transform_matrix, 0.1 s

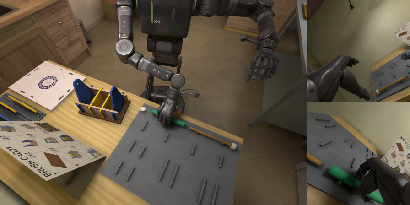R 541 109 32, 17 -4 -98, 95 -26 17, 22, tips 11 5 126, 21 42 115, 5 42 111, -11 42 111, -24 51 106. L 391 431 270, 68 -19 -71, -68 19 -71, 96, tips 15 12 123, 21 -104 125, 4 -105 125, -13 -106 122, -28 -104 102. Base. Camera 897 117 720, -56 -12 -82, -20 98 -1
right matrix: 0.262 0.950 0.169 0.541 0.965 -0.259 -0.044 0.109 0.002 0.174 -0.985 0.032; gripper: 0.022; thumb: 0.011 0.005 0.126; index: 0.021 0.042 0.115; middle: 0.005 0.042 0.111; ring: -0.011 0.042 0.111; little: -0.024 0.051 0.106
left matrix: -0.268 -0.680 0.683 0.391 -0.964 0.191 -0.187 0.431 -0.003 -0.708 -0.706 0.270; gripper: 0.096; thumb: 0.015 0.012 0.123; index: 0.021 -0.104 0.125; middle: 0.004 -0.105 0.125; ring: -0.013 -0.106 0.122; little: -0.028 -0.104 0.102
base: 0.000 0.000 0.000

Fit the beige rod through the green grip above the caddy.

right matrix: 0.263 0.950 0.169 0.543 0.965 -0.259 -0.045 0.108 0.002 0.175 -0.985 0.032; gripper: 0.006; thumb: 0.004 0.027 0.125; index: 0.020 0.037 0.112; middle: 0.005 0.038 0.108; ring: -0.011 0.043 0.111; little: -0.024 0.050 0.106
left matrix: -0.267 -0.680 0.682 0.392 -0.964 0.192 -0.187 0.431 -0.004 -0.707 -0.707 0.270; index: 0.021 -0.105 0.125
